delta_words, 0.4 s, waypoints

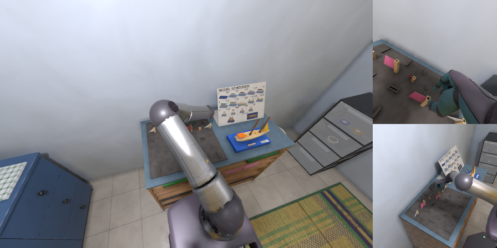R 42 696 644, -17 98 0, -24 -4 97, 13, tips 15 27 124, 15 67 125, 6 44 74, -10 40 66, -21 39 59. Base. Head -16 47. Camera 811, 0 74 67, 100 0 0

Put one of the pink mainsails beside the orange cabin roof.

R left 1 down 38 away 2 tipaway 0 close 1t500500500i500500500m500500500r500500499l500500500
